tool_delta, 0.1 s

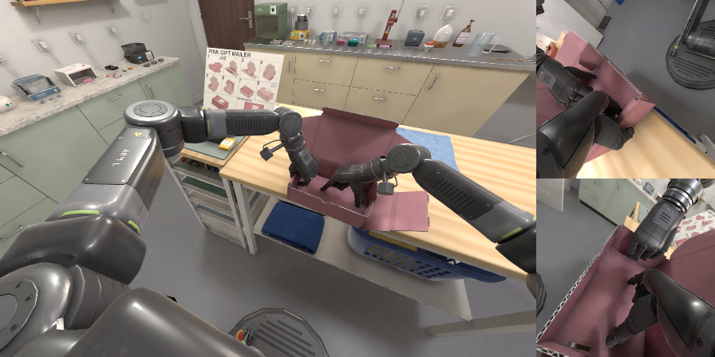R 219 491 370, -4 100 -4, -82 -1 57, 73, tips 15 -14 122, 15 104 124, 6 43 75, -10 41 66, -21 40 59. L 88 479 425, -11 96 26, -76 -25 60, 0, tips 16 -35 123, 17 -54 122, 7 -46 64, -10 -44 56, -22 -41 51. Base. Head 24 44. Camera 1354, -2 74 68, 100 3 0

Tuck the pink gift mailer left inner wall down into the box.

R500498509501500500497t500503501i500502499m500500500l500500500 L499500500502500498499t495482493i502510496m500501500r500500500l500500500 B500500500
